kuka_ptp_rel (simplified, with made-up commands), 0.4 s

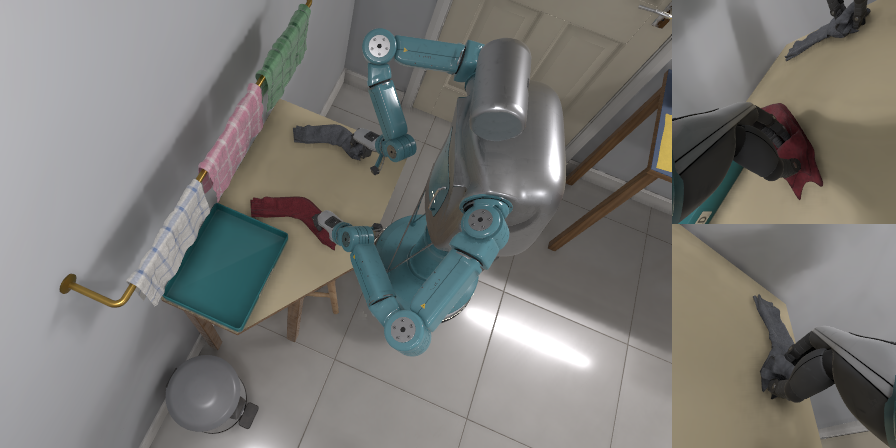R joints 101 7 -128 126 -123 104 -12, 382 -127 818, 12 -11 -99, 74 -65 16, 11, tips 16 30 124, 21 55 125, 4 58 125. L joints 67 62 -84 125 43 -45 34, 436 171 819, 3 -3 -100, -75 66 -4, 30, tips 15 -27 124, 21 -73 125, 4 -71 125. Torso joints 258. Base. Camera 464 761 2213, -3 -41 -91, -99 -14 10

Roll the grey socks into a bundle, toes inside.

R: PTP_REL {A1 -0.50, A2 -1.42, A3 -0.83, A4 -0.60, A5 -0.25, A6 1.92, A7 1.20}
R: GRIP(0.0)
R: SET_thumb({thumb_x -0.2, thumb_y 5.7, thumb_z 0.3})
R: SET_index({index_x 0.1, index_y -6.2, index_z -0.9})
R: SET_middle({middle_x 0.0, middle_y -5.9, middle_z 0.2})
L: PTP_REL {A1 0.02, A2 -0.05, A3 0.00, A4 -0.06, A5 0.05, A6 -0.01, A7 -0.03}
L: GRIP(30.8)
